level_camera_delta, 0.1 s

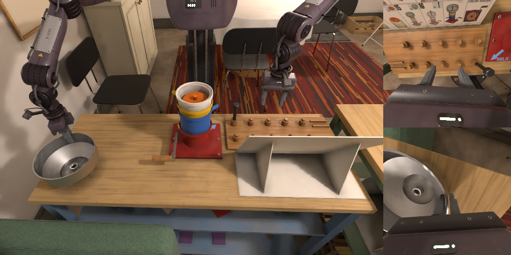R -517 622 582, 2 100 -6, -31 6 95, 11. L 292 531 662, 0 100 0, -98 0 19, 55. Base. Camera 691, -3 70 71, 100 4 0

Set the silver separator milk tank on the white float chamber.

R500500500500500500489 L500500500500500500500 B500500500
